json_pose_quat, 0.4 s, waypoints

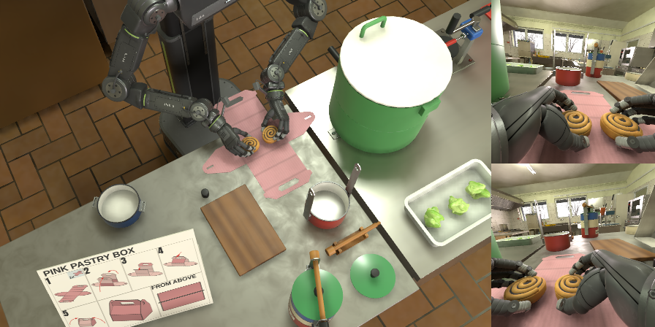R 485 -139 33, 46 63 -63, 88 -43 21, 47, tips 13 9 105, 18 65 105, 3 72 105, -10 69 102, -23 66 92. L 496 -61 32, 27 -73 -63, -96 -18 -21, 49, tips 12 -9 105, 18 -67 106, 4 -73 105, -11 -69 102, -23 -67 92. Base. Camera 1170 -662 1628, -36 26 -90, 61 79 -1
{"right": {"position": [0.485, -0.139, 0.033], "rotation": [0.142, -0.740, -0.516, -0.407], "gripper": 0.047, "thumb": [0.013, 0.009, 0.105], "index": [0.018, 0.065, 0.105], "middle": [0.003, 0.072, 0.105], "ring": [-0.010, 0.069, 0.102], "little": [-0.023, 0.066, 0.092]}, "left": {"position": [0.496, -0.061, 0.032], "rotation": [0.195, 0.664, -0.612, 0.384], "gripper": 0.049, "thumb": [0.012, -0.009, 0.105], "index": [0.018, -0.067, 0.106], "middle": [0.004, -0.073, 0.105], "ring": [-0.011, -0.069, 0.102], "little": [-0.023, -0.067, 0.092]}, "base": [0.000, 0.000, 0.000]}

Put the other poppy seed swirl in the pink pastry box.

{"right": {"position": [0.485, -0.138, 0.023], "rotation": [0.142, -0.741, -0.516, -0.406], "gripper": 0.032, "thumb": [0.012, 0.020, 0.104], "index": [0.018, 0.064, 0.105], "middle": [0.004, 0.065, 0.104], "ring": [-0.010, 0.067, 0.101]}, "left": {"position": [0.496, -0.061, 0.022], "rotation": [0.195, 0.665, -0.611, 0.383], "gripper": 0.034, "thumb": [0.012, -0.018, 0.104], "index": [0.017, -0.065, 0.106], "middle": [0.005, -0.066, 0.104], "ring": [-0.011, -0.068, 0.102], "little": [-0.023, -0.068, 0.092]}}
